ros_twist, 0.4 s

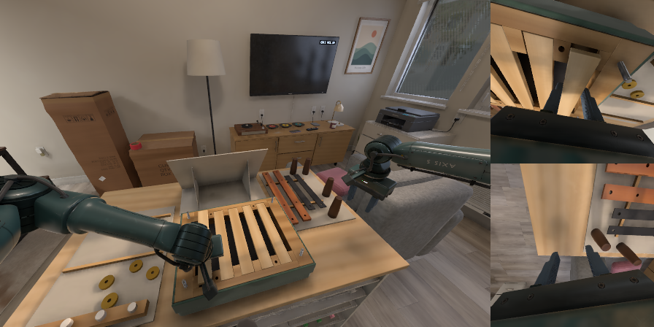R 522 -377 190, 8 -12 -99, 87 50 1, 50. L 393 125 105, 42 11 -90, -25 97 0, 35. Base. Camera 119 1 584, 86 1 -52, 1 -100 0

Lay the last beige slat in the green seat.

right_twist: {linear: {x: 0.000, y: 0.000, z: 0.000}, angular: {x: 0.00, y: 0.00, z: 0.00}}
right_gripper: {position: 0.050}
left_twist: {linear: {x: 0.000, y: -0.003, z: -0.015}, angular: {x: 0.03, y: 0.00, z: 0.02}}
left_gripper: {position: 0.000}
cmd_vel: {linear: {x: 0.000, y: 0.000}, angular: {z: 0.000}}
